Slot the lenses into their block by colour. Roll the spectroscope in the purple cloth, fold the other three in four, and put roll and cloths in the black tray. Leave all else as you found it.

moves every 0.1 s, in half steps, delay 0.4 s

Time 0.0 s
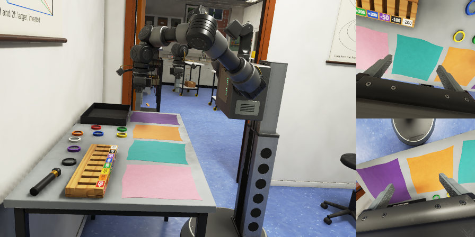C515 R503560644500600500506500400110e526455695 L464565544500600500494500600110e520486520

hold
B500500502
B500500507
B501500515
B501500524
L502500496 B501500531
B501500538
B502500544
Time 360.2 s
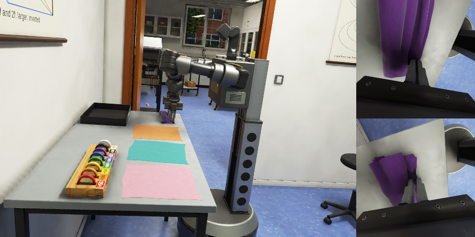C515 R496615716500600500600500505008e479520768 L501615680500600500600500504004e491521626

hold
R496506500500500500500 L498504499
R497506501500500500505
R497504501500500500497 L498506499500500500497
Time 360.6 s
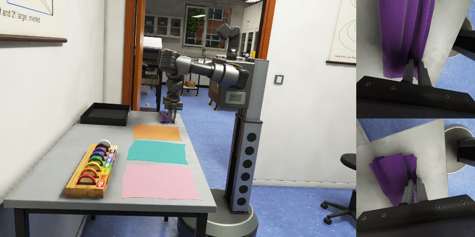C515 R496615716500600500600500505008e479520768 L501615680500600500600500504011e491521626

R497504501500500500497
L498506499500500500505
R498506499
L498506499500500500497
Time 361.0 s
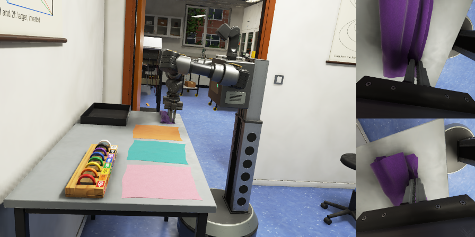C515 R496615716500600500600500504004e479520768 L501615680500600500600500504002e491521626

R496506500500500500505 L498506499
hold
R497504501 L496506498
hold
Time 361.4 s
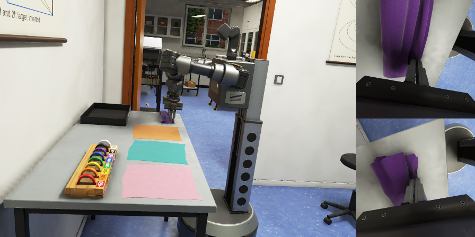C515 R496615716500600500600500504002e479520768 L500615680500600500600500504004e491521626

R498506499 L498506499500500500505
hold
hold
R497504501
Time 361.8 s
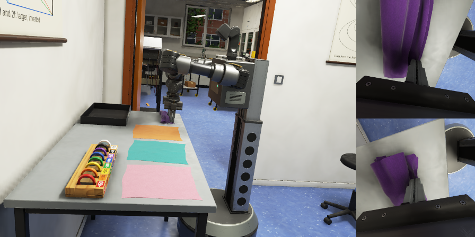C515 R496615716500600499600500504002e479520769 L500615680500600500600500504002e491521626

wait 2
R497500501502500496500 L498500499500500496500
R496494500501500494500 L496494500499500491500
R494488499500500489500 L494486499500500489500
R494482499501500487500 L492480499499500487500
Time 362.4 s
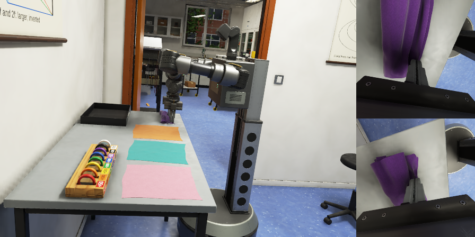C515 R496615716500600500600500504002e479520769 L500615680500600500600500504002e491521626

R494480499501500487500 L492480499500500485500
R491482501502500486500 L490482498500500485500
R488484502502500486500 L487482499500500485500
R487484501500500485500 L485484500502500486500
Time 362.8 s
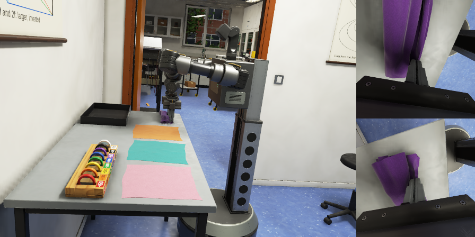C515 R495614716505600500600495504002e479520770 L499614680505600500600495504002e491520625

R487486499500500485500 L485486500502500486500
R486488498502500486500 L483488499500500485500
R486490498501500487500 L481490498500500485500e501488513
R485490500501500487500 L481492498502500486500e502484516
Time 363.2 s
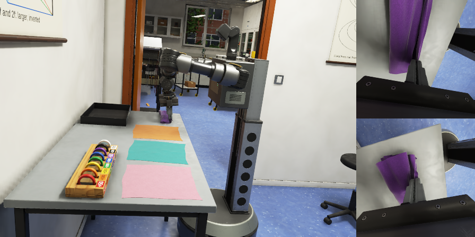C515 R493610716515599501599484504002e479518772 L497610680517599500599483504002e491518624

R483492499502500486500 L480494500502500486500e500490520
R483494499500500485500 L481496498499500487500e499494523
R483498499499500487500e499496487 L479498498500500489500e500498522
R481498498501500487500e501488483 L477498499500500489500
